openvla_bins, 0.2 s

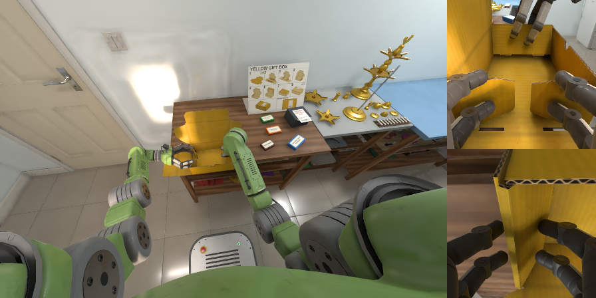R 44 15 817, 0 20 98, -99 13 -3, 33, tips 18 -24 146, 18 25 146, -18 23 145, -18 -23 145. L -173 39 801, 97 3 25, 12 82 -56, 68, tips 19 41 147, 18 -43 146, -18 -37 146, -18 37 146. Base. Head -8 55. Camera 1515, 0 -57 -82

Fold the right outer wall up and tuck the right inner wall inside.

127 123 126 156 119 132 82 128 126 129 128 131 129 128 131 129 128 125 129 128 128 128 128 128 128 107 128 128 128 128 128 128 128 128 128 128 128 128 128 128 128 128 128
